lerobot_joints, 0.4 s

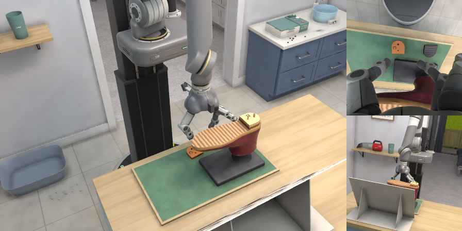R joints -12 30 -16 135 22 20 -124, 429 -13 120, 0 0 -100, -3 100 0, 67, tips 0 -46 172, 30 124 157, 0 44 174, -30 124 157. Torso joints 879. Camera 1162 -502 909, -69 36 -63, 50 86 -5
{"j1.pos": -12.4, "j2.pos": 30.2, "j3.pos": -15.6, "j4.pos": 134.9, "j5.pos": 22.0, "j6.pos": 20.2, "j7.pos": -123.7, "grip.pos": 44, "thumb_x.pos": 0.0, "thumb_y.pos": -46.0, "thumb_z.pos": 171.7, "index_x.pos": 30.3, "index_y.pos": 124.3, "index_z.pos": 157.3, "middle_x.pos": 0.0, "middle_y.pos": 43.8, "middle_z.pos": 174.5, "ring_x.pos": -30.3, "ring_y.pos": 124.4, "ring_z.pos": 157.1, "t1.pos": 879.4}

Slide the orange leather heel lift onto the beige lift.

{"j1.pos": 0.4, "j2.pos": 40.2, "j3.pos": -5.5, "j4.pos": 133.9, "j5.pos": 28.6, "j6.pos": 7.8, "j7.pos": -129.2, "grip.pos": 44, "thumb_x.pos": 0.0, "thumb_y.pos": -45.7, "thumb_z.pos": 171.3, "index_x.pos": 30.3, "index_y.pos": 123.4, "index_z.pos": 158.0, "middle_x.pos": 0.0, "middle_y.pos": 43.7, "middle_z.pos": 174.5, "ring_x.pos": -30.3, "ring_y.pos": 124.0, "ring_z.pos": 157.6, "t1.pos": 879.1}
